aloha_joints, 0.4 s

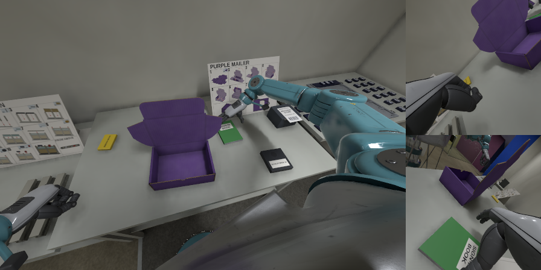R joints 67 60 -70 64 120 -71 -88, 501 -391 62, 1 4 -100, 20 98 4, 96, tips 15 -26 115, 21 120 116, 4 119 117. L joints 8 62 -13 137 44 -60 26, 416 251 128, 12 -6 -99, -90 41 -14, 0, tips 34 -64 102, 21 -42 64, 5 -40 64. Torso joints 289. Base. Head -29 50. Camera 142 -37 560, 56 -31 -77, -48 -88 0
[0.143, 1.090, -0.223, 2.393, 0.769, -1.055, 0.451, 0.00, 0.034, -0.064, 0.102, 0.021, -0.042, 0.064, 0.005, -0.040, 0.064, 1.163, 1.047, -1.229, 1.117, 2.101, -1.231, -1.537, 1.00, 0.015, -0.026, 0.115, 0.021, 0.120, 0.116, 0.004, 0.119, 0.117, 0.289, 0.000, 0.000, 0.000, -0.505, 0.872]

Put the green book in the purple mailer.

[0.142, 1.089, -0.223, 2.393, 0.768, -1.054, 0.451, 0.00, 0.034, -0.065, 0.102, 0.021, -0.042, 0.064, 0.005, -0.040, 0.064, 1.087, 0.971, -1.217, 0.977, 2.112, -1.206, -1.655, 1.00, 0.015, -0.025, 0.115, 0.021, 0.120, 0.116, 0.004, 0.119, 0.117, 0.289, 0.000, 0.000, 0.000, -0.505, 0.872]
